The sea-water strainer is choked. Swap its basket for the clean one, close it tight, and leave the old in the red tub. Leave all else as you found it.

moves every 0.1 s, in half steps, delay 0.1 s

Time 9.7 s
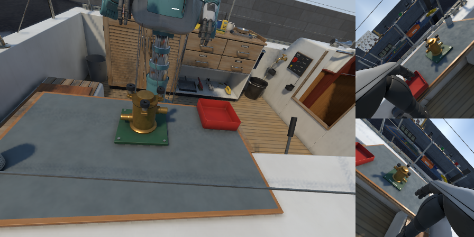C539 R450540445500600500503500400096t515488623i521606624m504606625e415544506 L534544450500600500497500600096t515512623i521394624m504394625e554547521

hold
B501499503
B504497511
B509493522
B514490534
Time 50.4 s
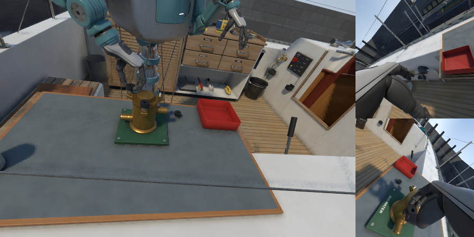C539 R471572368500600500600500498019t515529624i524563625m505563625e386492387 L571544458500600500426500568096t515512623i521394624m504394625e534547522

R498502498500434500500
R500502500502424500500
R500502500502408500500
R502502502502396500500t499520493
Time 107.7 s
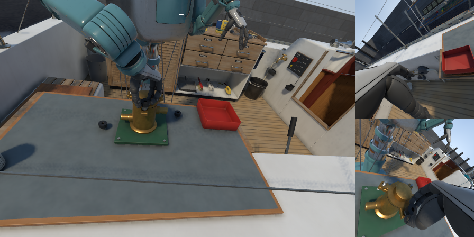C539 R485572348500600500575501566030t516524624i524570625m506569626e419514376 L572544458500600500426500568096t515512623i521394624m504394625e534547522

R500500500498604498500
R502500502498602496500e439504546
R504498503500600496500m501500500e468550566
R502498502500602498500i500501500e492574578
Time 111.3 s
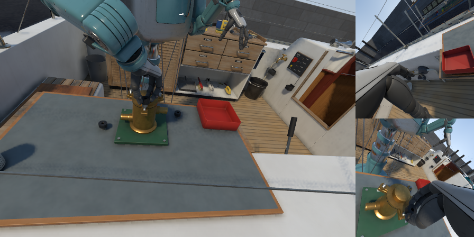C539 R486569348500600500566500575020t515529624i524564625m506564625e422513374 L572544458500600500426500568096t515512623i521394624m504394625e534547522

hold
hold
R498486500500518500500
R492474499500538500500
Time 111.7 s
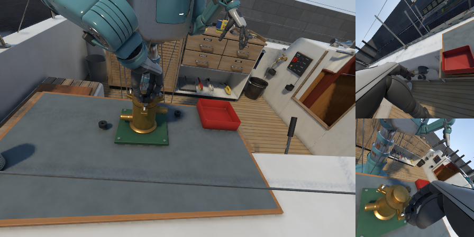C539 R486567348500600500566500575020t515529624i524564625m507564625e422512374 L572544458500600500426500568096t515512623i521394624m504394625e534547522

R481482494500552500500
R468504490500560500500
R447538482500570500500t501515495i499493497m499491496
R429566477500578498500t501518494i498492497m499490495
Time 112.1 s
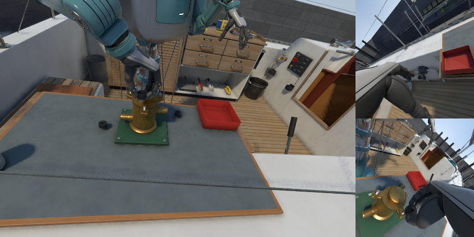C539 R482565347499600500588500548020t515529624i524564625m507564625e409509377 L572544458500600500426500568096t515512623i521394624m504394625e534547522

R418580474498582498500t502520493i498492497m499489495
R416584472498582500500
R418584472500582500500
R422584475500584500500t501519494e472526552
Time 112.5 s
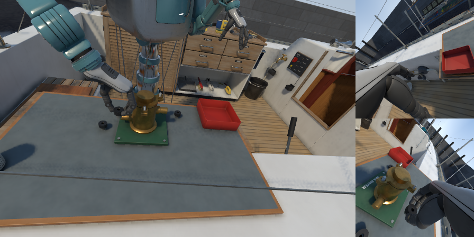C539 R466580341500600500600500490019t515530623i523564624m505564625e394507387 L572544458500600500426500568096t515512623i521394624m504394625e534547522

R439580481498578500500e486540552
R458574487498570500500e505558556
R479560493498554502500
R492546497498538502500
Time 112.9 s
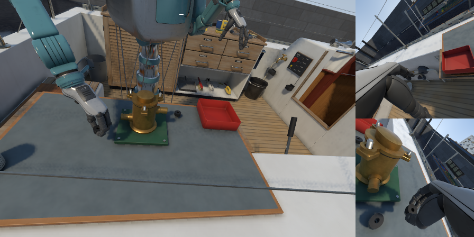C539 R452597337501600500578500438019t515530624i523564624m505564625e391515398 L572544458500600500426500568096t515512623i521394624m504394625e534547522

R500534500500520500500
R500526500500506500500t501515496i499493498m500492497
R500516500t500505499i500498499m500497499
Rt500499500i500501500m500501500
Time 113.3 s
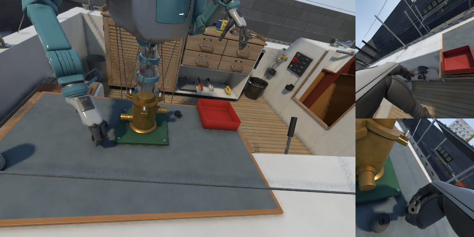C539 R451605336500600500566500425019t515529624i523564624m505564625e395523404 L572544458500600500426500568096t515512623i521394624m504394625e534547522

Ri500502500
Rt500499500i500502500m500502500
Rt500498500i500502500m500502500
Rt500494500i500506500m500506500
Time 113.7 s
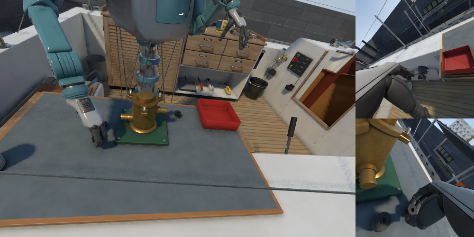C539 R451605337500600500566500425023t515527624i523566624m505566625e396524404 L572544458500600500426500568096t515512623i521394624m504394625e534547522

Rt500493500i500507501m500507500
Ri500505501m501505500
hold
hold
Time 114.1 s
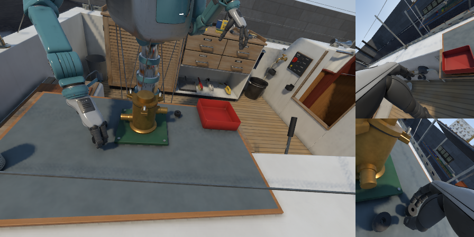C539 R451605337500600500566500425036t515521624i523573625m506573625e396524404 L572544458500600500426500568096t515512623i521394624m504394625e534547522

hold
hold
R500482500
R502460500
R506432503
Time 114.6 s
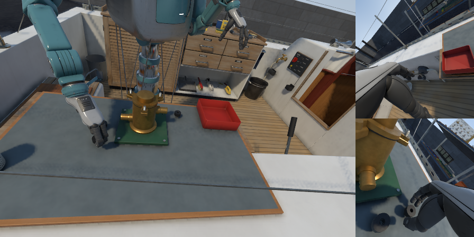C539 R451603337500600500566500425038t515520624i523573625m506573625e395523404 L572544458500600500426500568096t515512623i521394624m504394625e534547522

R513410510
R527400523
R543404535500502500500t500497500i500503500m500503500
R560418547500506500500t500491500i500509500m500509500
